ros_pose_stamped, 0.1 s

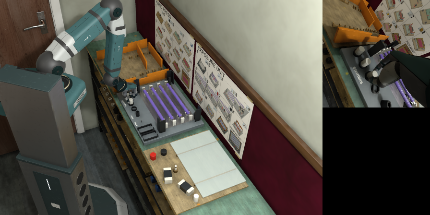R 393 -192 875, -4 -8 -100, 91 -42 0, 8, tips 16 31 124, 16 63 126, 7 44 65. Base. Camera -989 -807 2225, 70 22 -68, 31 -95 0
pose: {position: {x: 0.3934, y: -0.1924, z: 0.8752}, orientation: {x: 0.842, y: 0.538, z: -0.038, w: 0.023}}
gripper: {position: 0.0076}
thumb: {thumb_x: 0.0155, thumb_y: 0.0307, thumb_z: 0.1244}
index: {index_x: 0.0157, index_y: 0.0627, index_z: 0.1257}
middle: {middle_x: 0.0066, middle_y: 0.0439, middle_z: 0.0651}
base: {forward: 0.0000, left: 0.0000, turn_left: 0.000}

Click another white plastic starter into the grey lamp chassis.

pose: {position: {x: 0.3934, y: -0.1924, z: 0.8770}, orientation: {x: 0.842, y: 0.538, z: -0.038, w: 0.023}}
gripper: {position: 0.0111}
thumb: {thumb_x: 0.0155, thumb_y: 0.0276, thumb_z: 0.1244}
index: {index_x: 0.0158, index_y: 0.0657, index_z: 0.1257}
middle: {middle_x: 0.0066, middle_y: 0.0440, middle_z: 0.0672}
